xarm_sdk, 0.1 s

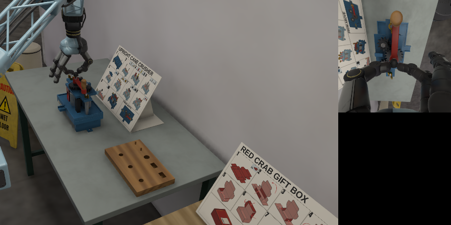R 592 553 244, 0 0 -100, -100 1 0, 13, tips 0 -21 158, 30 96 176, 0 16 161, -30 97 176. Base. Camera 86 -879 973, 51 69 -52, 83 -54 10
arm.set_servo_cartesian([592.0, 553.5, 244.2, -179.8, 0.0, -90.3])
arm.set_gripper_position(74)
arm.move_thumb(0.0, -20.8, 158.2)
arm.move_index(30.3, 95.7, 175.9)
arm.move_middle(0.0, 15.7, 160.8)
arm.move_ring(-30.3, 97.0, 175.6)
base.move(0.0, 0.0, 0.0)

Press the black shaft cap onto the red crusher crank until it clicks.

arm.set_servo_cartesian([591.8, 553.4, 244.2, -179.6, 0.1, -90.3])
arm.set_gripper_position(0)
arm.move_thumb(0.0, -11.0, 153.0)
arm.move_index(30.3, 94.5, 176.1)
arm.move_middle(0.0, -0.3, 151.8)
arm.move_ring(-30.3, 94.0, 175.8)
base.move(0.1, 0.0, 0.0)
